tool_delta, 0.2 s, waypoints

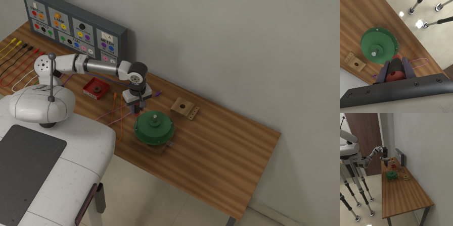R -31 1348 1085, 0 100 0, -87 0 -49, 32. Base. Camera 1569, 6 78 62, 100 -8 0

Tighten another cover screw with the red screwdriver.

R500500502499501454469
